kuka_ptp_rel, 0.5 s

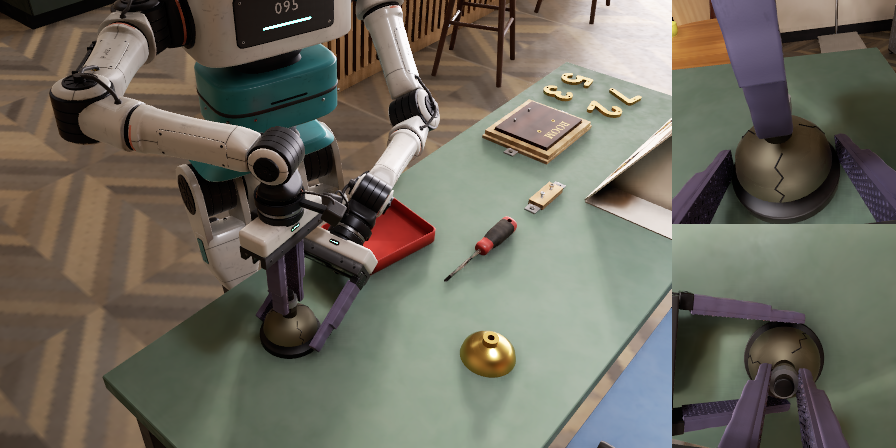R joints 92 37 -93 77 -89 88 -163, 556 -232 932, 1 0 -100, 39 -92 0, 25. L joints 45 -3 -58 66 -122 36 -26, 556 -233 867, 34 -81 -48, -92 -38 -1, 98. Torso joints 368. Base. Camera 1235 -550 1677, -67 40 -63, 52 85 -1

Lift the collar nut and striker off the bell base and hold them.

R: PTP_REL {A1 3.49, A2 0.65, A3 1.66, A4 -0.07, A5 1.86, A6 4.33, A7 -0.62}
R: GRIP(0.0)
L: PTP_REL {A1 -0.02, A2 -0.07, A3 0.09, A4 -0.44, A5 0.79, A6 -0.31, A7 -0.72}
L: GRIP(112.1)
